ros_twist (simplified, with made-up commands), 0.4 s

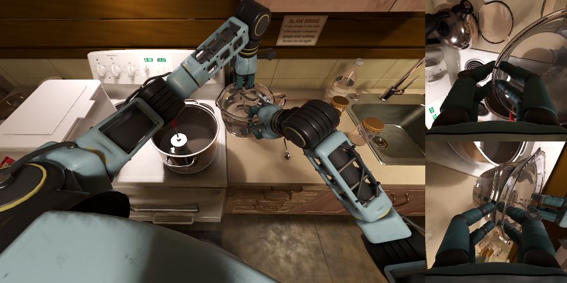R 498 49 310, 56 44 -70, 50 50 71, 4, tips 19 -9 128, 19 11 130, -19 11 130, -19 -10 129. L 639 149 315, 18 5 -98, -84 -52 -17, 0, tips 19 12 129, 19 -3 131, -19 -4 131, -19 10 130. Base. Head 25 54. Camera 126 21 690, 52 25 -81, 42 -91 -1

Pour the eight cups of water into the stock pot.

right_twist: {linear: {x: 0.073, y: 0.103, z: 0.012}, angular: {x: -0.09, y: -0.06, z: 0.30}}
right_gripper: {position: 0.000}
right_thumb: {thumb_x: 0.000, thumb_y: 0.000, thumb_z: 0.000}
right_index: {index_x: 0.000, index_y: 0.000, index_z: 0.000}
right_middle: {middle_x: 0.000, middle_y: 0.000, middle_z: 0.000}
right_ring: {ring_x: 0.000, ring_y: 0.000, ring_z: 0.000}
left_twist: {linear: {x: 0.043, y: 0.140, z: 0.009}, angular: {x: -0.09, y: -0.07, z: 0.28}}
left_gripper: {position: 0.000}
left_thumb: {thumb_x: 0.000, thumb_y: 0.000, thumb_z: 0.000}
left_index: {index_x: 0.000, index_y: 0.000, index_z: 0.000}
left_middle: {middle_x: 0.000, middle_y: 0.000, middle_z: 0.000}
left_ring: {ring_x: 0.000, ring_y: 0.000, ring_z: 0.000}
cmd_vel: {linear: {x: 0.000, y: 0.000}, angular: {z: 0.000}}
head: {pan: 0.00, tilt: 0.00}
